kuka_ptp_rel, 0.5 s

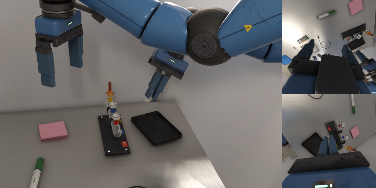R joints -11 13 90 25 -82 74, 570 -30 149, 27 47 -84, 82 34 45, 8. L joints 0 49 65 0 -114 0, 682 216 302, 0 0 -100, 0 -100 0, 94. Torso joints 830. Camera 255 813 648, 33 -81 -48, -92 -40 3

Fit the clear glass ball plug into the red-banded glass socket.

R: PTP_REL {A1 1.00, A2 -1.87, A3 -0.46, A4 10.93, A5 7.76, A6 12.48}
R: GRIP(5.8)
